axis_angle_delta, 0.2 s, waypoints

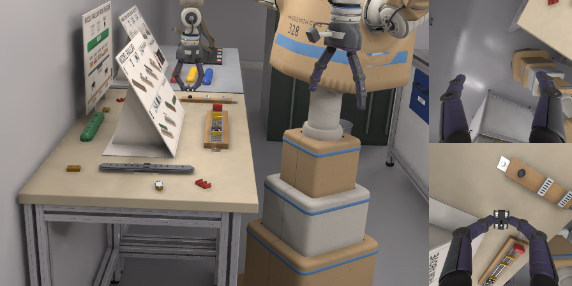R 295 -367 76, 1 -1 -100, -99 11 -2, 22, tips 0 -18 146, 0 20 146. L 364 436 261, 0 0 -100, 0 -100 0, 126, tips 0 75 146, 0 -74 147. Base. Camera 1142 1279 548, -47 -81 -34, -87 49 4

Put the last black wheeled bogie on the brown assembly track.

right position: -0.8 5.9 0.4; rotation: 0.03 0.07 -1.00 10.4; gripper: 0.7; thumb: 0.0 1.2 -0.5; index: 0.0 -1.8 -0.6
left position: 0.1 0.0 -0.1; rotation: -0.56 -0.82 -0.10 0.1
